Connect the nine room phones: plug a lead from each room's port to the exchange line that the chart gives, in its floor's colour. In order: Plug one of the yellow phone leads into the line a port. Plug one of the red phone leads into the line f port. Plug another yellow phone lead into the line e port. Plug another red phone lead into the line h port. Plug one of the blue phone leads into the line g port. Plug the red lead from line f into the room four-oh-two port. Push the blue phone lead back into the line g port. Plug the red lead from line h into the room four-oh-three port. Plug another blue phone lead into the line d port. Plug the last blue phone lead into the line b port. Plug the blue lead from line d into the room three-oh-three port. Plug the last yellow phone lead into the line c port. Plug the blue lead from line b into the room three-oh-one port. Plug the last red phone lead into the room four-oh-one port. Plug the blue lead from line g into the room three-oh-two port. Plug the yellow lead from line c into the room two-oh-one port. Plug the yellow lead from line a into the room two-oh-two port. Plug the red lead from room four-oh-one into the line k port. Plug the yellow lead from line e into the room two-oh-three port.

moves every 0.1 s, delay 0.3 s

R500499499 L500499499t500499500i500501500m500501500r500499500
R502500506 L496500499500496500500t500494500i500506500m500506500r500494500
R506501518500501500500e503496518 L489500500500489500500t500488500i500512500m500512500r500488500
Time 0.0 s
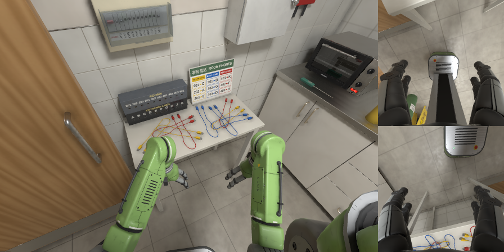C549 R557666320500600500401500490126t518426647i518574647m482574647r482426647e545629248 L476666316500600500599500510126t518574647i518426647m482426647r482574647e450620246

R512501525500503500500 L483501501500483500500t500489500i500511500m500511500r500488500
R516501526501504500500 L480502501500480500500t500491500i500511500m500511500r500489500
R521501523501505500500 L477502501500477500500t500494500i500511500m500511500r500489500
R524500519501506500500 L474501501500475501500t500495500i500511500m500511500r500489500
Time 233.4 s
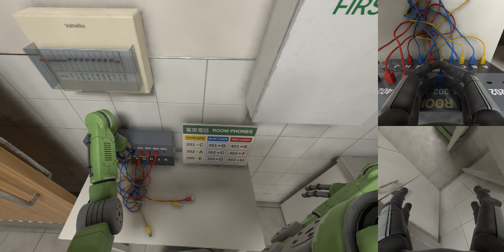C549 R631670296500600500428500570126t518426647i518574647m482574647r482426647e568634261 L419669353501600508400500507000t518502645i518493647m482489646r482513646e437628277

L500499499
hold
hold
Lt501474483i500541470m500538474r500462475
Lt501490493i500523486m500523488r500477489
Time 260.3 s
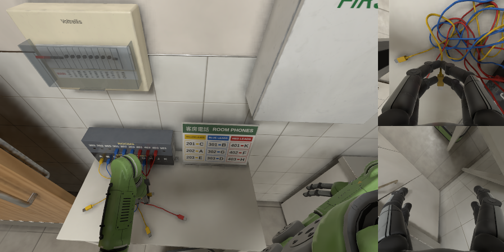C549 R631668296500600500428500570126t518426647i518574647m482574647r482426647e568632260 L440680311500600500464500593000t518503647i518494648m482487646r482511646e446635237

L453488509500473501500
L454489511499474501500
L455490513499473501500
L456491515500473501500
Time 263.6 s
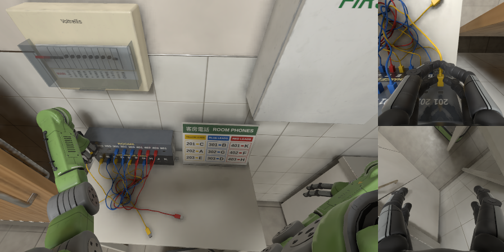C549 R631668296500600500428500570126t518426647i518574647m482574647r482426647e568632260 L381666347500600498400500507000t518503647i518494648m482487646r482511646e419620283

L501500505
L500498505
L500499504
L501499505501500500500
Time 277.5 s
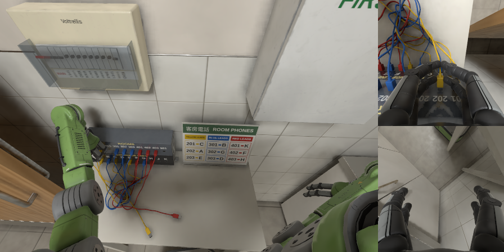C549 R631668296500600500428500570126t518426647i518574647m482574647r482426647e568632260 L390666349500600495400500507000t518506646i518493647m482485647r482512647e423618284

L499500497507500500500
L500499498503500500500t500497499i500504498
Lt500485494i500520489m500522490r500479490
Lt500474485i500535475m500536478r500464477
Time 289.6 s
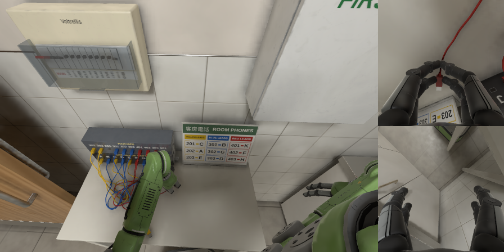C549 R631668296500600500428500570126t518426647i518574647m482574647r482426647e568632260 L475690327506599509415500553000t518503646i518494648m482485646r482509646e450640250

L486503517502482500500
L483502511501489500500
L485501506501494500500
L489501503501496500500
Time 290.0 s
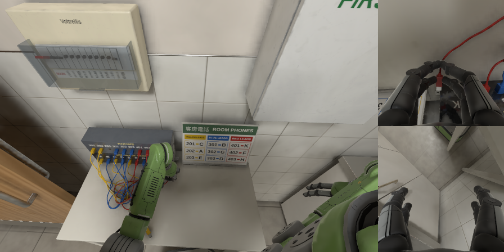C549 R631668296500600500428500570126t518426647i518574647m482574647r482426647e568632260 L472692340502599513401500510000t518503646i518494648m482485646r482509646e451640257

L494500501
hold
hold
hold
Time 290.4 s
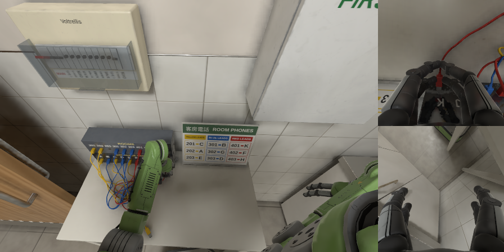C549 R631668296500600500428500570126t518426647i518574647m482574647r482426647e568632260 L466693343500599514400500501000t518503646i518494648m482485646r482509646e451640259

hold
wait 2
L499500500
L498501502
L498501504
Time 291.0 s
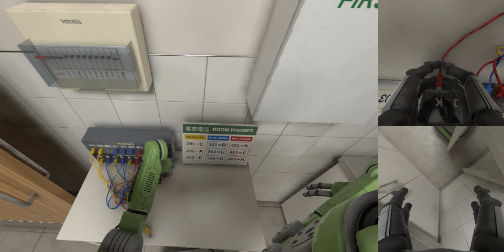C549 R631668296500600500428500570126t518426647i518574647m482574647r482426647e568632260 L466693343500599514400500501000t518503646i518494648m482485646r482509646e450640259

L498500505
L499500505
L499500504
L499499503501500500500
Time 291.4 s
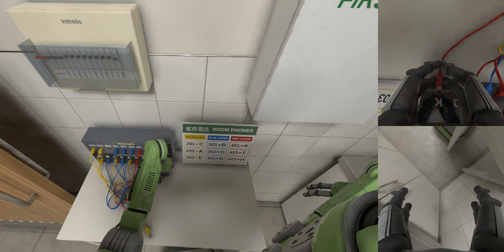C549 R631668296500600500428500570126t518426647i518574647m482574647r482426647e568632260 L466694344500599515400500501000t518503646i518494648m482485646r482509646e451640260

L499498502502500500500
L499497502503501500500
L499497502504501500500
L499497502505500499500
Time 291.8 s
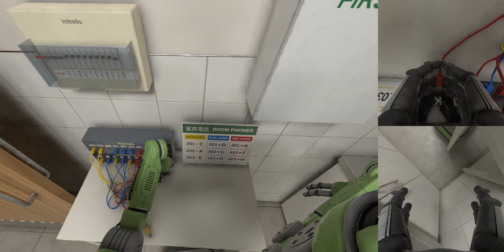C549 R631668296500600500428500570126t518426647i518574647m482574647r482426647e568632260 L466694346500599517400500500000t518503646i518494648m482485646r482509646e450640260

L499497502506500499500
L499497502508500500500
L499497502509500500500
L499497503509500500500
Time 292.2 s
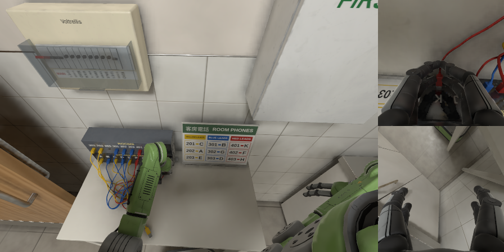C549 R631668296500600500428500570126t518426647i518574647m482574647r482426647e568632260 L466693346500597524400500500000t518503646i518494648m482485646r482509646e450641256

L499497503509500500500
L499496504508500500500
L499495505502500499500
L499494507498500499500
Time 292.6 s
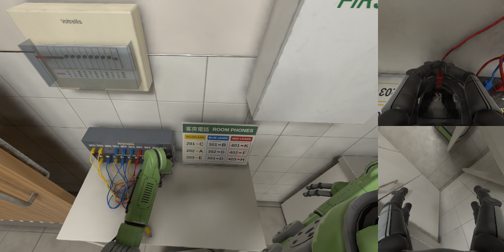C549 R631668296500600500428500570126t518426647i518574647m482574647r482426647e568632260 L466694346500594535400500501000t518503646i518494648m482485646r482509646e449643250

L499494509498500500500
L499497507
L499497508
L499498509
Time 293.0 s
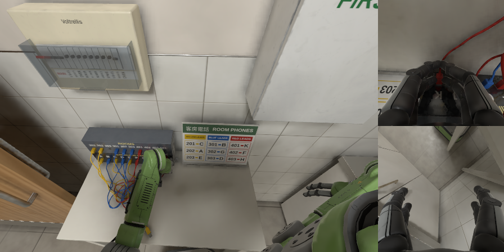C549 R631668296500600500428500570126t518426647i518574647m482574647r482426647e568633260 L466693348501595533400501501000t519503646i518494648m482485646r482509646e449643252

L499498511
L499499511
L499498509
hold
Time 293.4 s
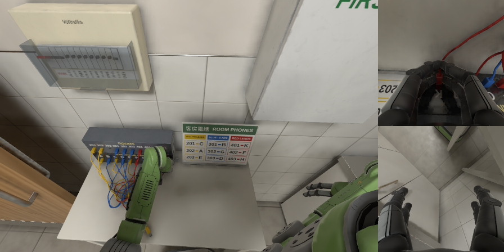C549 R631668297500600501428499570126t518426647i518574647m482574647r482426647e568633261 L466693350501595533400500501000t519503646i518494648m482485646r482509646e450642255

L499499506
L499499504
L499499501
L499499499
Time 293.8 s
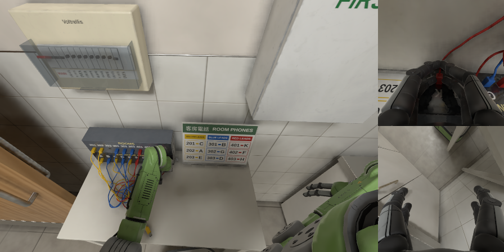C549 R631668297500600501428499570126t518426647i518574647m482574647r482426647e568633261 L466693350501594533400500501000t518503646i518494648m482485646r482509646e450642255

L499499499
L499499498
hold
L499499498
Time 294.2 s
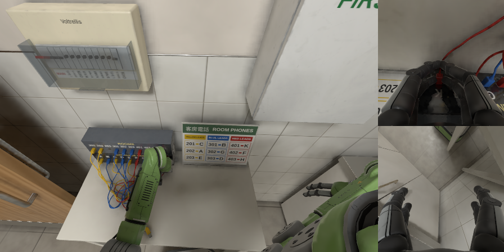C549 R631668296500600500428500570126t518426647i518574647m482574647r482426647e568632260 L466693348500594533400500501000t518503646i518494648m482485646r482509646e449642253

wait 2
Lt500472480i500542467m500541474r500461472
Lt500487490i500525483m500527487r500476486
Lt500507499i500499496m500506498r500499498
Lt500515500i500488499m500497500r500509500
Lt500515501i500487500m500496500r500510500
Lt500514502i500489502r500509501
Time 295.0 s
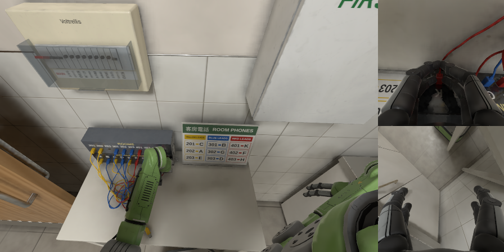C549 R631668296500600500428500570126t518426647i518574647m482574647r482426647e568632260 L466693348500594533400500501000t518504646i518494647m482485646r482510646e449642252

Lt500504501i500495501r500504501
Lt500499500
L500497499500500500500t500497500
L500491497m500501500
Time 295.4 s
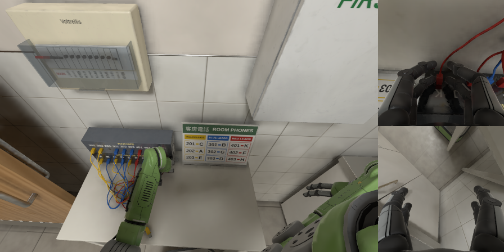C549 R631668296500600500428500570126t518426647i518574647m482574647r482426647e568632260 L466693348500594533400500501023t518521646i518482646m482481646r482520647e449642252

L502486493500502500500
L505483488499504500500
Re500501500 L508484481497509500500r500499499e499493493
L512489474495516500500
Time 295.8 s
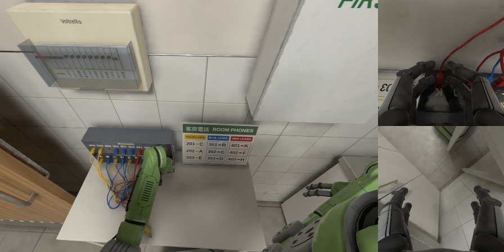C549 R631668296500600500428500570126t518426647i518574647m482574647r482426647e568632260 L466689347501594533400500502021t518518647i518482647m482481646r482520647e449642251

L510496468492527502500r500499500
L501500464490540504500
L494501463490549505500
L490502464491553506500
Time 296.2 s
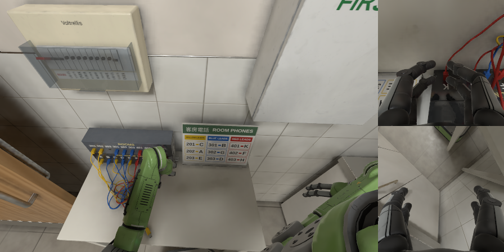C549 R631669296500600500428500570126t518426647i518574647m482574647r482426647e568634260 L471686338505596527402500520021t518518647i518482647m482482646r482519646e449641247

L487502466493554507500
L485503467495554507500
L484504467497554507500
L485504467499554507500
